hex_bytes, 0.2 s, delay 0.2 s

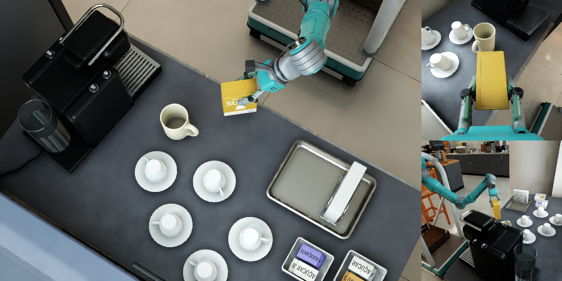R 17 1509 647, -70 71 -9, -13 0 99, 47. Camera 1660, -4 95 32, 100 5 0

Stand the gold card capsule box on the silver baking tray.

7685E77179347FC6AB8EE
